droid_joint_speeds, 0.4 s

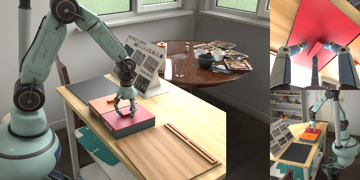R joints -9 12 121 -3 35 -100, 379 57 72, 2 0 -100, -36 93 -1, 51, tips 0 -33 147, 29 17 147, -29 17 147. Torso joints 205. Base. Camera 196 -1033 752, 18 88 -45, 98 -20 0

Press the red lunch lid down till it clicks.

[0.00, -0.19, -0.02, 0.02, 0.21, -0.02, 0.64, 0.000, 0.000, 0.000, 0.000, 0.000, 0.000, 0.000, 0.000, 0.000, 0.000, 0.000, 0.000, 0.000]
